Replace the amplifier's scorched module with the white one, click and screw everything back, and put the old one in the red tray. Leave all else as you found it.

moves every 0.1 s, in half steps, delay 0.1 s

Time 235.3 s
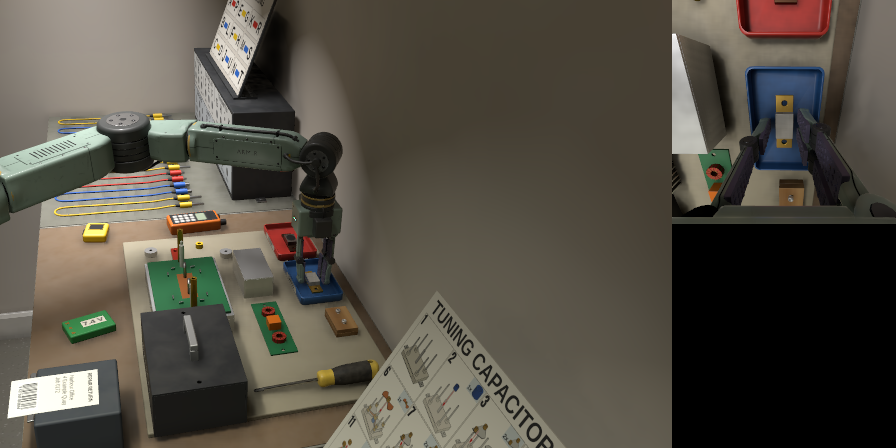C527 R502677549500600500595501531033e412620559

hold
hold
R500500500500500500479
hold
hold
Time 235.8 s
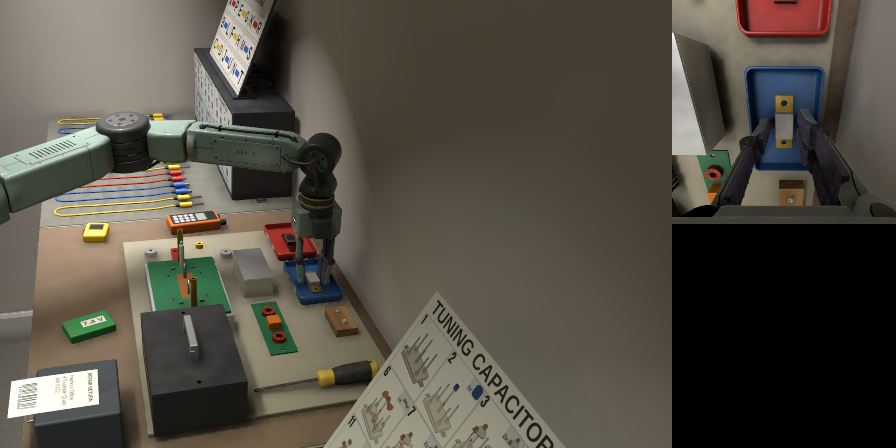C527 R502677549500600500595500531032e412620560

hold
hold
hold
hold
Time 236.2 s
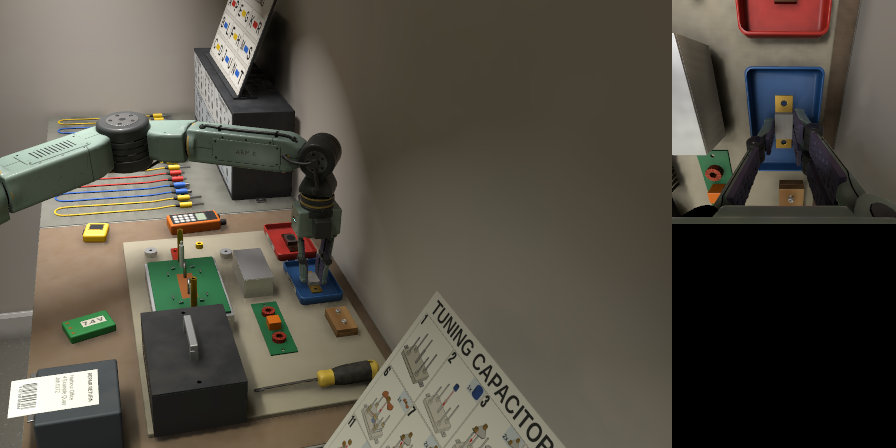C527 R502677549500600500595500531021e412620560

hold
hold
hold
R500456500e504474495
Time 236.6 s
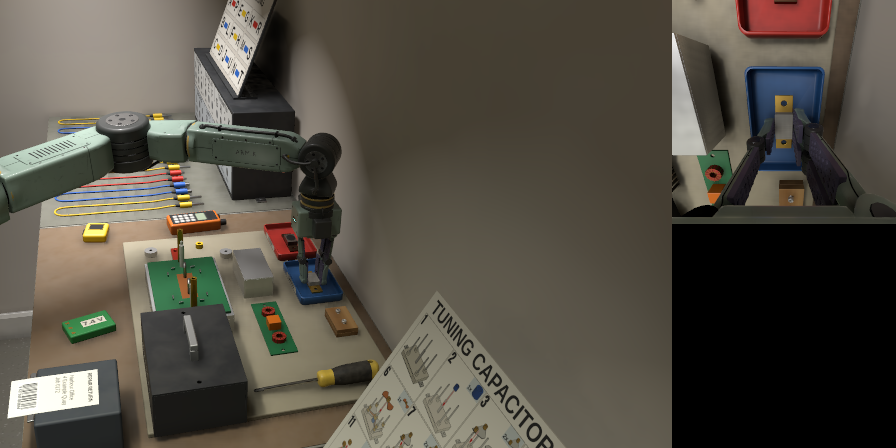C527 R502677549500600500595500531021e412620560

R500412500e502448490
R500390500e506444485
R496400498e504452486
R477412492e485456500
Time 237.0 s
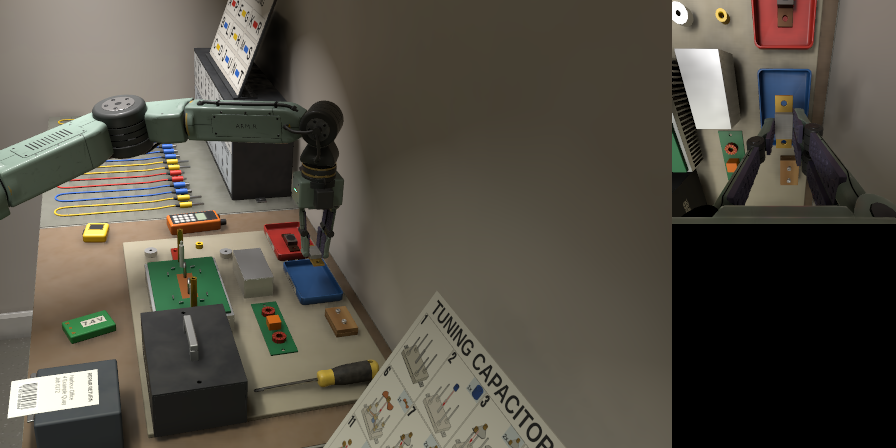C527 R501659549500600500595500531021e412612558

R453434482e464464517
R427462473e444476534
R412488466e429490543
R405502463e425494542
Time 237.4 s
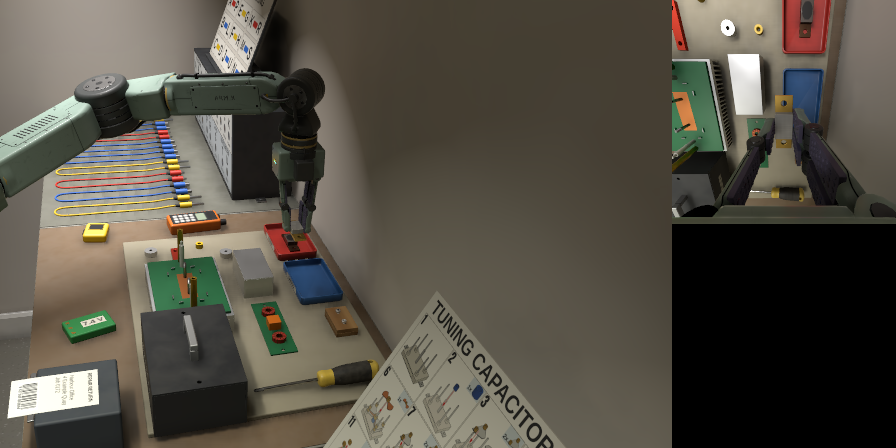C527 R490647544501600501595499531021e404603561

R403500462e428496536
R401500462e427496532
R403502462e432498527
R403502462e433500523
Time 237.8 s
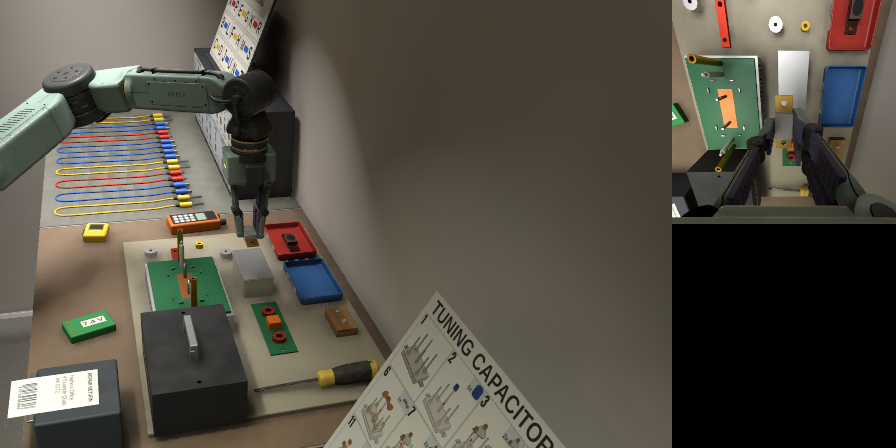C527 R469647536501600501595499531021e388602569

R405504463e435500520
R412516466e441504516
R426532470e450514515
R456550481e473526512
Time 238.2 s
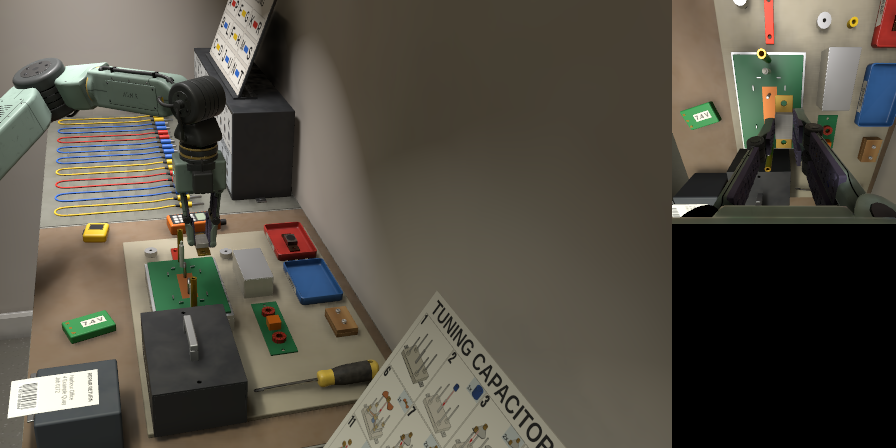C527 R447651527501600501595499531021e371603574

R482558492e490526509
R494540498
R498512499
hold
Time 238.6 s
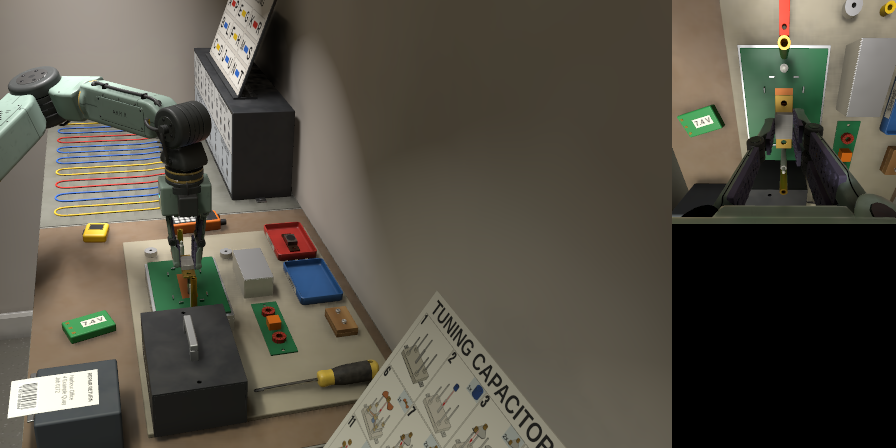C527 R445659526500600500595500531021e369607576

hold
hold
R503502499
R503506499
R501508498
